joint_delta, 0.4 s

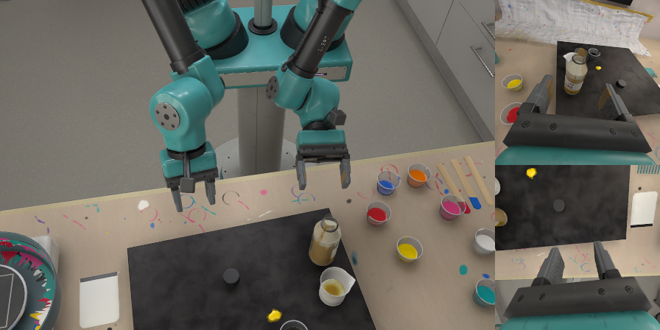R joints -7 32 115 -60 23 -135, 659 -209 199, 38 3 -93, 21 -98 5, 52. L joints -25 46 122 31 -63 153, 628 50 176, 96 -5 -29, -5 -100 0, 76. Camera 1159 -149 957, -60 5 -80, 9 100 0

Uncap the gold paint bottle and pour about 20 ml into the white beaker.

R500500500499500501500 L464400527637642400500
